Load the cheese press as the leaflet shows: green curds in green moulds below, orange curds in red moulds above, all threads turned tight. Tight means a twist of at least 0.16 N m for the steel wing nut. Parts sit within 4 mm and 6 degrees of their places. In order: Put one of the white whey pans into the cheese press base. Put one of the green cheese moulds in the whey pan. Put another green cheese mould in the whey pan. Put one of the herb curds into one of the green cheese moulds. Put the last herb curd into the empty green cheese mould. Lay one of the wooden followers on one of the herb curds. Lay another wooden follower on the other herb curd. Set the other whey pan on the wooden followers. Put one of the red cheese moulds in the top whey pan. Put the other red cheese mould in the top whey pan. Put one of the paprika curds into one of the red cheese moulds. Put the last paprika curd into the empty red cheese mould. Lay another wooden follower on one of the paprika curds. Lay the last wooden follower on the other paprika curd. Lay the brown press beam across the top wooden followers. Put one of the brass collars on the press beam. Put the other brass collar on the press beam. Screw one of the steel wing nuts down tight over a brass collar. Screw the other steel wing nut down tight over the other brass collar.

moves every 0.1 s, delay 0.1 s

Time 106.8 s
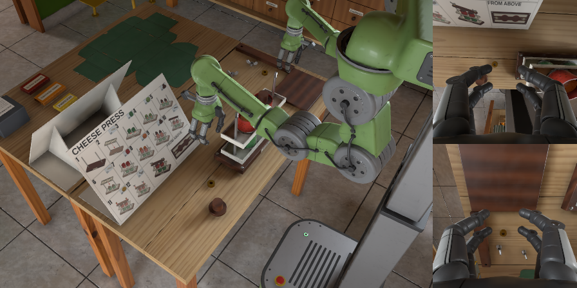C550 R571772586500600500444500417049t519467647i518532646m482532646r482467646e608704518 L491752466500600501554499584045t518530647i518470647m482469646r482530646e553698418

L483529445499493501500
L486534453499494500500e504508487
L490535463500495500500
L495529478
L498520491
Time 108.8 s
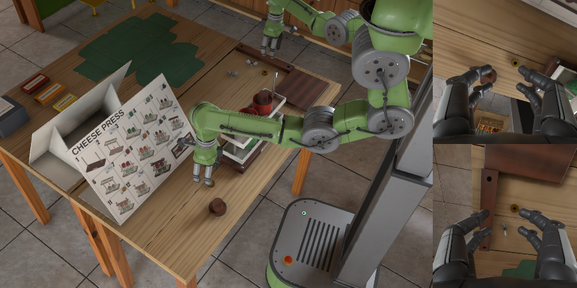C550 R553773611500600500461500408049t519467647i518532646m482532646r482467646e602704551 L494772451500600500526500596044t518530647i518470647m482469646r482530646e570703436

hold
hold
hold
hold
hold
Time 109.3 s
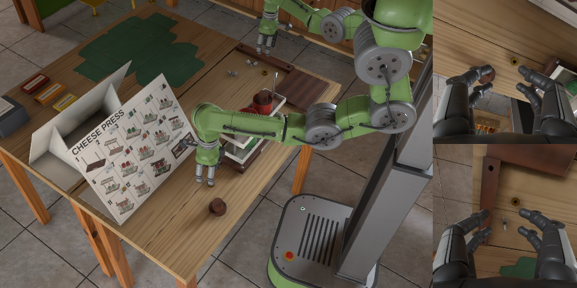C550 R551771610500600500463500407049t519467647i518532646m482532646r482467646e601704552 L495772450500600501525499597044t518530647i518470647m482469646r482530646e571703437

hold
hold
hold
hold
L503501494
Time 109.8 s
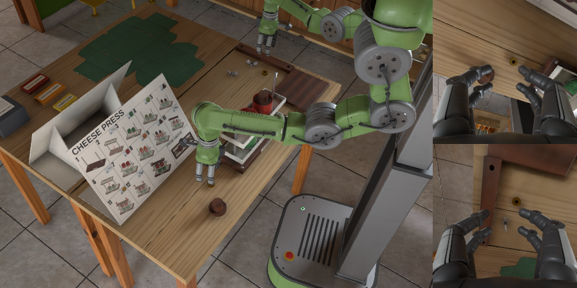C550 R551772612500600500463500407049t519467647i518532646m482532646r482467646e601704552 L495772451500600500525500597044t518530647i518470647m482469646r482530646e571703438

L506503489501498500500
L511505480500495500500
L516508473500493500500
L519509469500492500500
L518508469500491500500
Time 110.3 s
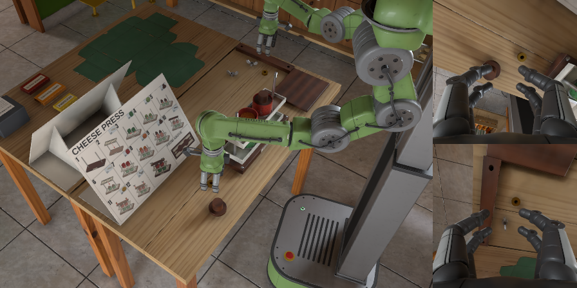C550 R551772611500600500463500407049t519467647i518532646m482532646r482467646e601704552 L500775442500600501517499599044t518530647i518470647m482469646r482530646e578705435

L513506477499494500500
L508504486499497500500
L504502493
hold
L501500499
